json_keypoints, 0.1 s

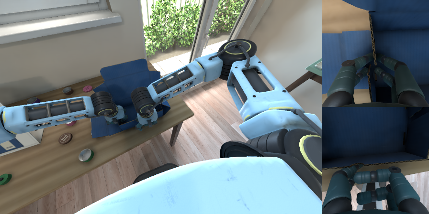R 368 -56 41, 12 -4 -99, -3 -100 4, 0, tips 17 -32 133, 19 -21 85, -19 -22 80, -19 -50 129. L 462 84 21, 29 -2 -96, -1 -100 1, 0, tips 18 6 130, 19 -8 130, -19 -22 126, -19 6 129. Base. Head -20 55. Camera 118 -26 535, 53 -20 -82, -35 -94 0
{"right": {"points": [353.0, -51.0, 160.2, 368.0, -46.2, 40.8, 367.4, -66.2, 41.6], "thumb": [17.2, -32.4, 132.9], "index": [18.6, -21.2, 84.8], "middle": [-18.6, -21.5, 80.4], "ring": [-18.6, -49.6, 129.0]}, "left": {"points": [427.0, 86.0, 136.3, 461.6, 74.1, 21.6, 461.9, 94.1, 21.3], "thumb": [17.9, 6.0, 129.7], "index": [18.6, -8.0, 130.1], "middle": [-18.6, -22.2, 126.4], "ring": [-18.6, 6.3, 128.6]}, "base": [0.0, 0.0, 0.000], "head": [-0.355, 0.965]}

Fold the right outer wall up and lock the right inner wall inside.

{"right": {"points": [355.5, -51.0, 159.8, 370.2, -46.5, 40.3, 369.5, -66.5, 41.2], "thumb": [17.1, -33.3, 132.9], "index": [18.6, -21.3, 85.2], "middle": [-18.6, -22.3, 80.5], "ring": [-18.6, -49.8, 129.1]}, "left": {"points": [427.6, 87.3, 129.8, 462.5, 76.2, 15.1, 462.8, 96.2, 15.0], "thumb": [17.5, -4.9, 124.3], "index": [18.6, 1.9, 125.8], "middle": [-18.6, -22.6, 126.5], "ring": [-18.6, 9.3, 130.9]}, "base": [-0.1, 0.1, 0.000]}
